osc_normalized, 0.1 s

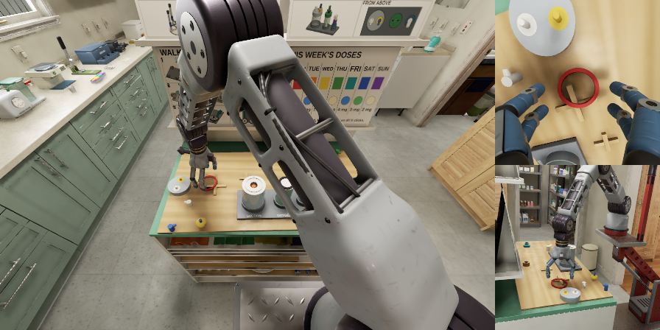R 693 367 67, 0 0 -100, 97 -26 0, 93, tips 18 -55 147, 18 55 146, -18 55 147, -18 -54 147. Base. Head 0 47. Camera 206 190 657, 68 0 -73, 0 -100 0

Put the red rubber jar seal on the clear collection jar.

[0.000, 0.000, -0.031, 0.000, 0.000, 0.000, -0.49, 0.000, 0.000, 0.000, 0.000, 0.000, 0.000, 0.000, 0.000, 0.000, 0.000, 0.000, 0.000, 0.000, 0.000, 0.000, 0.000, 0.000]
